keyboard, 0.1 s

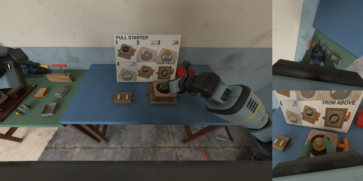R 170 366 363, -33 65 69, 90 0 44, 40. L -383 217 285, -11 65 75, 12 76 -64, 33. Base. Head 0 50. Camera 473, 0 76 64, 100 0 0

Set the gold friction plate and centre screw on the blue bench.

R> f3 w1 L> x9
